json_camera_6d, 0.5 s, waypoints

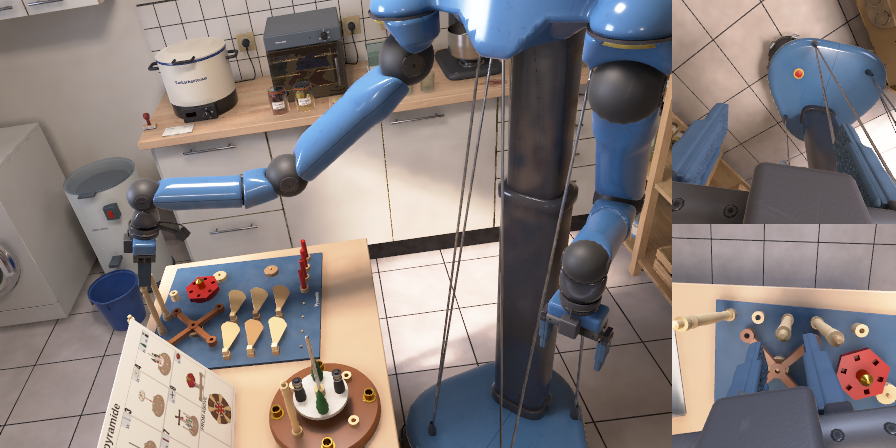R -462 126 1351, -17 85 50, -26 -53 81, 34. L 458 245 1086, 13 81 57, -75 -29 59, 94. Base. Camera 1008, -14 -81 -57
{"right": {"position": [-0.462, 0.126, 1.351], "rotation": [-0.950, -0.003, -0.313, -0.265, -0.525, 0.809], "gripper": 0.034}, "left": {"position": [0.458, 0.245, 1.086], "rotation": [-0.648, 0.508, -0.567, -0.749, -0.293, 0.594], "gripper": 0.094}, "base": [0.000, 0.000, 0.000]}

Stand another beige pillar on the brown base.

{"right": {"position": [-0.470, 0.167, 1.375], "rotation": [-0.953, 0.000, -0.302, -0.256, -0.529, 0.809], "gripper": 0.034}, "left": {"position": [0.457, 0.245, 1.086], "rotation": [-0.648, 0.508, -0.567, -0.749, -0.293, 0.594], "gripper": 0.094}, "base": [0.000, 0.000, 0.000]}
